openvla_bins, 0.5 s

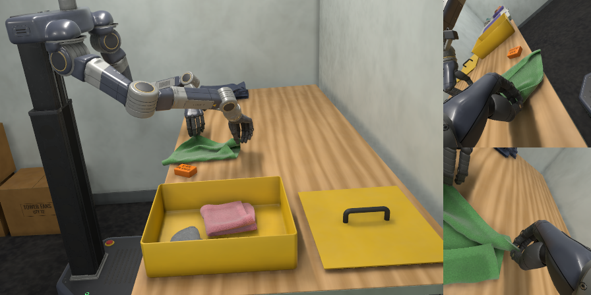R 65 -27 1592, 10 90 42, 38 -43 82, 0, tips 17 43 122, 21 58 126, 3 56 125, -13 51 122, -28 53 109. L -125 -60 1727, 8 96 28, -8 -27 96, 0, tips 17 -46 121, 21 -55 124, 4 -57 124, -12 -54 121, -28 -56 109. Base. Camera 639, -8 -92 -38

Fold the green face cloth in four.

127 100 129 126 128 128 0 128 128 128 128 128 128 128 128 128 128 128 128 128 128 128 117 106 109 130 120 124 0 128 128 128 128 128 128 128 128 128 128 128 128 128 128 128 128 128 128
